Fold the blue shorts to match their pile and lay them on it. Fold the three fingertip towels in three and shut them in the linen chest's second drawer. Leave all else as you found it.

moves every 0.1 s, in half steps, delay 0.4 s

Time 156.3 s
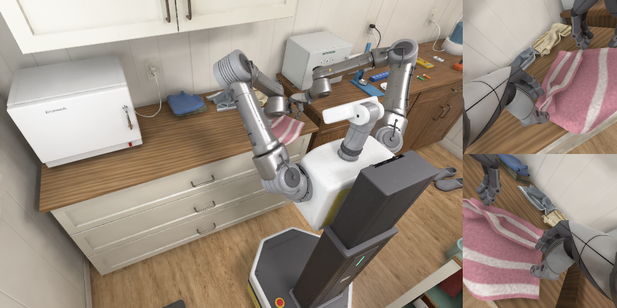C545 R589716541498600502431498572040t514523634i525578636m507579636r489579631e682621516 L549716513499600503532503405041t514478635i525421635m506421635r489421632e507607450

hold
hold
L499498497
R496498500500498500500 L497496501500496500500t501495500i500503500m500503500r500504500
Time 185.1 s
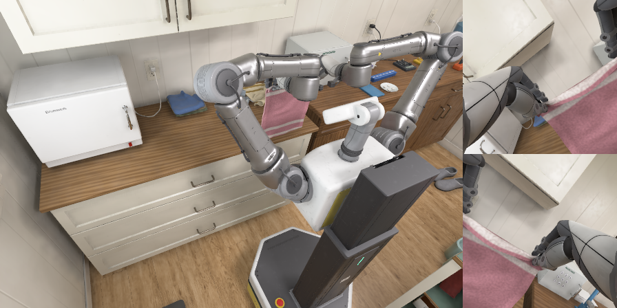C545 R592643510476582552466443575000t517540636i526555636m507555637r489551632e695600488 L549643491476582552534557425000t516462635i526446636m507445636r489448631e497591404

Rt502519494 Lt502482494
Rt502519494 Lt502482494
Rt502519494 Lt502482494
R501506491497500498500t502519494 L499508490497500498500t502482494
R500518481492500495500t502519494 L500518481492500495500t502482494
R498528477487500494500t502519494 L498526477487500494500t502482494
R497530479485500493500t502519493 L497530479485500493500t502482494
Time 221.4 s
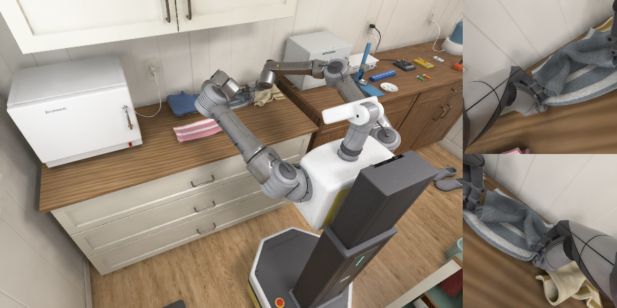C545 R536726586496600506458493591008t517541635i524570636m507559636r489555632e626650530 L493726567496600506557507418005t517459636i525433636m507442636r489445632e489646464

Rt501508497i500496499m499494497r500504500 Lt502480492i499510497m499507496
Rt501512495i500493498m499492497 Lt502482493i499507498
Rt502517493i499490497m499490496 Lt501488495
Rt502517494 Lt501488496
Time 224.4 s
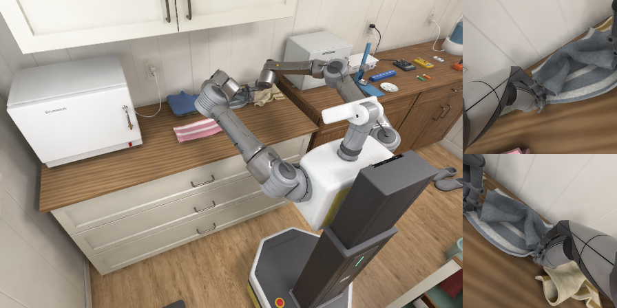C545 R536726586497600506458493591000t518546635i524563634m506557637r489555632e626650530 L493726567496600505557507418000t519448633i524438635m507447634r489446631e489645463

R508478484t501514495 L508478484t501490496
R508482484t501514495 L507482485t501490496e502488497
Rt501514495 Lt500491496r500498500
Rt501514495 Lt500494497i499505498m500501499
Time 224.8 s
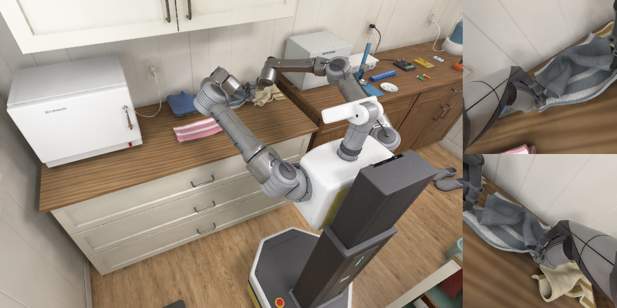C545 R536721585497600506458493591000t518547634i524564634m506557637r489555632e628646529 L494721565496600506557507418000t519448633i524438635m507448634r489446631e488642461

Rt501514495 Lt500502500i501500500m500499501
Rt501514494 Li500499500
Rt501514494 Lt500502500m499498501
Rt501514494
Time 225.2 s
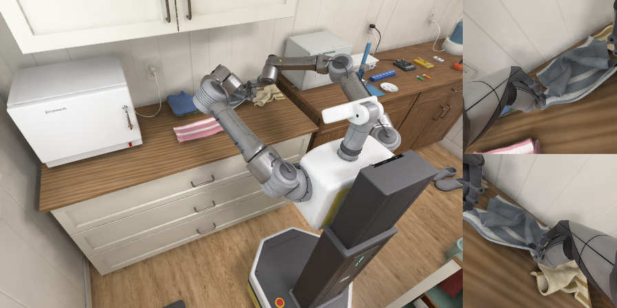C545 R537718583497600506458493591000t518547634i524564634m506557637r489555632e629644529 L495718563496600506557507418000t519448633i524438635m507448634r489445631e488639460

Rt501514495 L500498500502502501500t499507501i500498500m500493501r500496501
Rt501514495 L499498502501504503500t497517502i500494501m500484503r500487501
R501498498t501514495 L496500502499506502500t496522502i500491501m500480502r500482501
Rt501514495 L496500502499506502500t497518500i500492500m500487500r500487500
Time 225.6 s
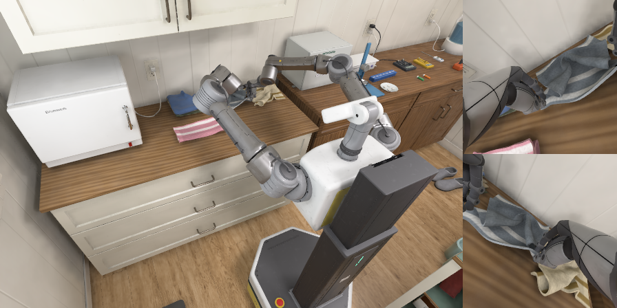C545 R537719583497600506458493591000t518547634i524564634m506557637r489555632e629644529 L495719563496600506557507418000t519450633i525436635m506447634r489444631e488639460

Rt501514495 L496500502501506503500m500492499r500493499
Rt501514495 L498502503501506503500
Rt501514494 L497504505501506503500t500501500m501499499
Rt501513494 L497506505501506503500m501500500r500499500
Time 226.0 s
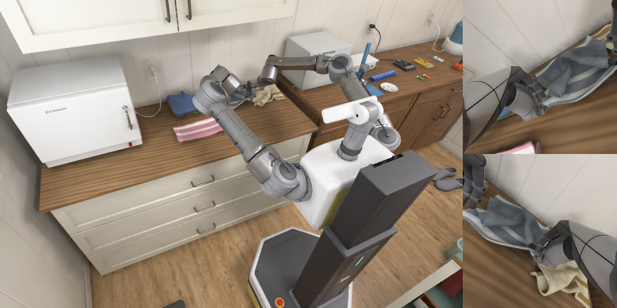C545 R537719583497600506458493591000t518548634i525564634m506557637r489555632e629644529 L494719564495600505553507416025t515469634i525428636m506429636r489428632e488640460

Rt501513494 L497510505500506504500t500499501
Rt501514495 L497514505498506503500
Rt501514495 L498516503499504502500
Rt501514495 L500516500
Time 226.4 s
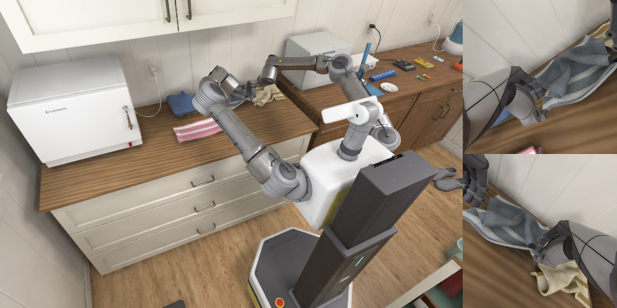C545 R537718583497600506458493591000t518548634i525564634m506557637r489555632e629644529 L493720566493600506550508414031t515473634i525426635m506426635r489426631e487641460

Rt501514495 L501518498500502500500
Rt501514495 L502516497
Rt501514495 L502514497
Rt501513495 L502512497
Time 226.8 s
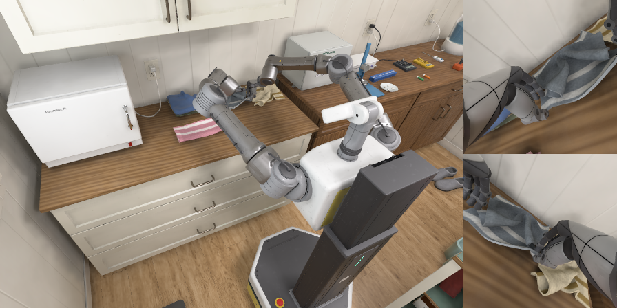C545 R537719583497600506458493591000t518548634i525564634m506557637r489555632e629644529 L492724567492600505547508412030t515472635i525426635m507426636r489426631e487644462

Rt501513494
Rt501513494 L501510498
Rt501513495 Lt500501500
Rt501514495
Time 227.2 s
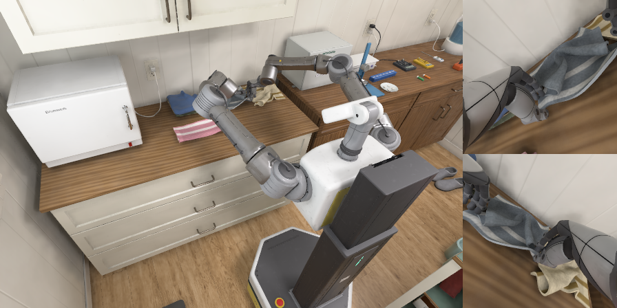C545 R537718583497600506458493591000t518548634i525564634m506557637r489555632e629644529 L492726567492600506546509412030t515472635i525426635m507426636r489426631e487646462

Rt501514495 L501510498501500503500t500498500m500502500r500501500
Rt501514495 L502510497505500503500t501495500i500504501m500506500r500504500
Rt501514495 L502512497508500505500
Rt501514495 Lt501494500i500505500m500506500r500504500
Rt501513495 Lt501493499i500507499m500506499r500504500
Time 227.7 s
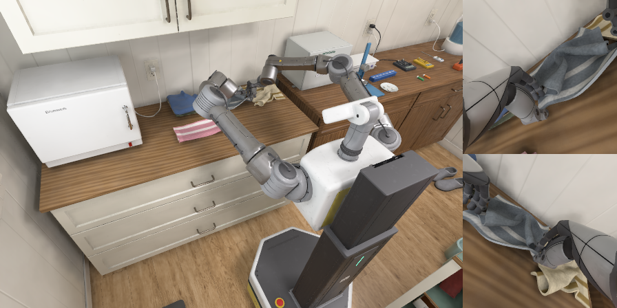C545 R537718583497600506458493591000t518548634i525564634m506557637r489555632e629644529 L492726567492600506546509412030t515472634i525426635m507426636r489426631e487646462

Rt501513494 Li500508499m500506499r500504500
Rt501513494 L498514499502500501500t501493500m500505500r500504500
Rt501513495 Li500506500m500504501r500504500
Rt501514495 Lt501494500i500506500m500504501r500504500
